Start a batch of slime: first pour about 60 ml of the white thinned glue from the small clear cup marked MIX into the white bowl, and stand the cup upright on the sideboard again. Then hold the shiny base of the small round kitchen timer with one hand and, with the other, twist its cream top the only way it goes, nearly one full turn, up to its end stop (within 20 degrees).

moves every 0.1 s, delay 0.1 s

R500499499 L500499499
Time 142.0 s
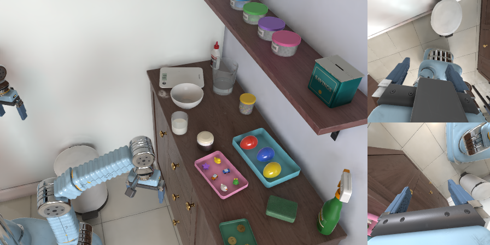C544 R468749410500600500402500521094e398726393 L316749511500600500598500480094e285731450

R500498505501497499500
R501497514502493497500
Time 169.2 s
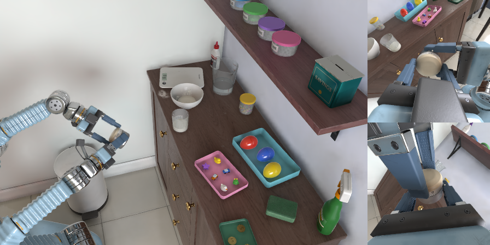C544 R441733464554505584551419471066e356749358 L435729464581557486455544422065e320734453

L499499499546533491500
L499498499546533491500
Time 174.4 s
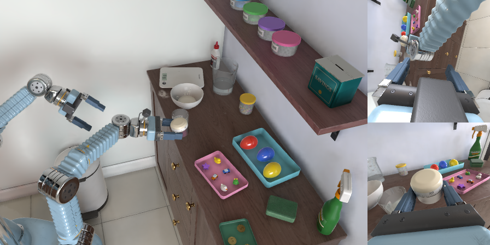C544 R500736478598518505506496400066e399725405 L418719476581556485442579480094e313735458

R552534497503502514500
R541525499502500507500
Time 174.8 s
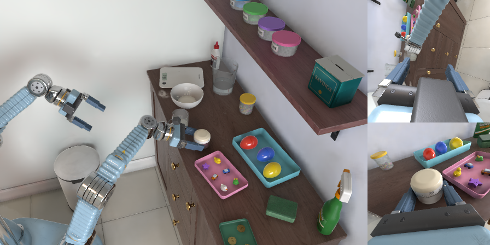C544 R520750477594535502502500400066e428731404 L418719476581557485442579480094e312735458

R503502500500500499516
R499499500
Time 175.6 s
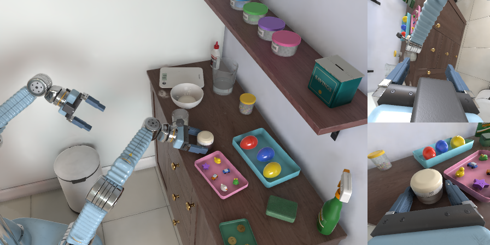C544 R522752477594534502502500400082e435734403 L418719476581557485441578480094e312735458

R493496499500499500500
R485495499499499500500
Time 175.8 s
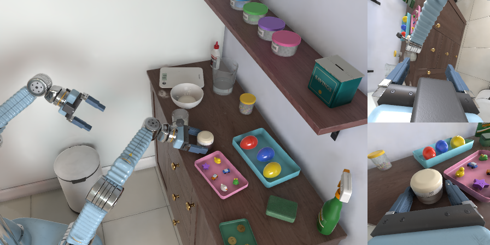C544 R522752477594534502502500400082e435734403 L418719476581557485441578480094e312735458

R473491497499499500500
R466487494
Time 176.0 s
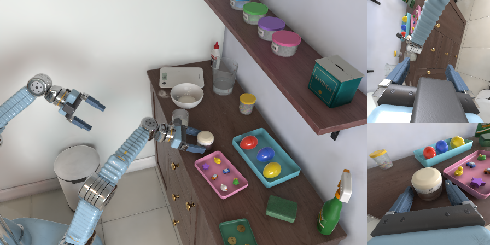C544 R518751477594534503503500400082e429732404 L418719476581557485441578480094e312735458

R462481490
R466481487501500501512
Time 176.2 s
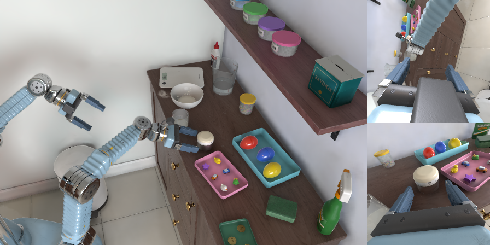C544 R511748476594534503504499400082e415727407 L417719476581557485441578480094e312735458

R475484488
R484489491
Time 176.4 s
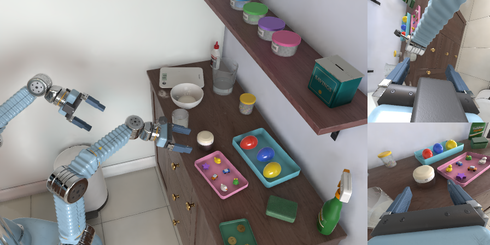C544 R505745473594534504504500400094e405726406 L418719476581557485441578480094e313735458

R492494495
hold
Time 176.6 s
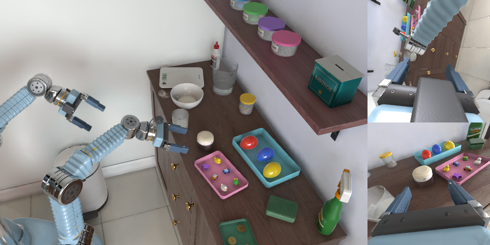C544 R502743472594534503504500400094e402725404 L418719476581557485441578480094e313735458

hold
hold
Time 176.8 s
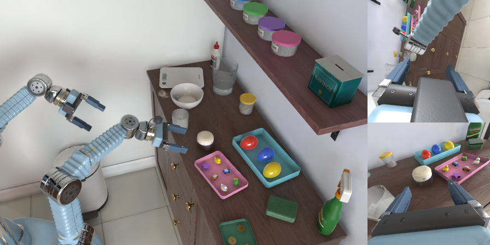C544 R502743472594535503504500400094e401725404 L418719476581557485441578480094e313735458

R491494497
R480490493
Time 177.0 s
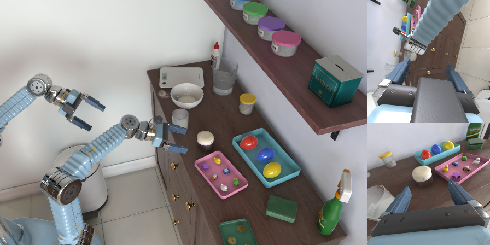C544 R502743472594535503503500400094e401725404 L418719476581557485441578480094e313735458

R465484488
R457482485
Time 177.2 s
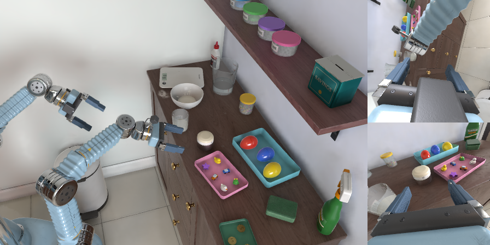C544 R497741470594534503503500400094e398725403 L418719476581557485441578480094e313735458

R461483487
R472488490
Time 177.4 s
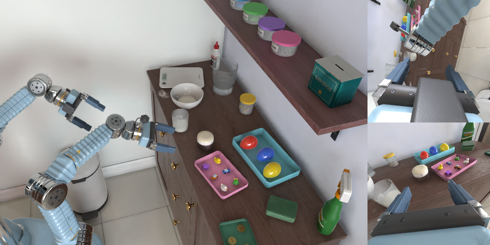C544 R488737467594534504504500400094e391725399 L418719476581557485441578480094e313735458

R485494495
R494497497
